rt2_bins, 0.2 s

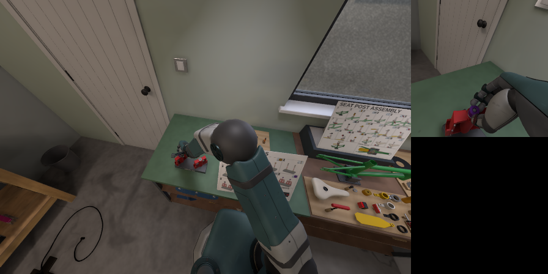R 339 530 133, -20 27 -94, 82 58 0, 10, tips 8 33 123, 24 58 126, 6 58 125. Base. Head 25 52. Camera 9 204 858, 56 26 -79, 42 -91 0

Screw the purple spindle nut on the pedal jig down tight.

0 128 128 128 128 128 128 207 128 124 128 128 132 128 128 132 128 128 128 128 128 128
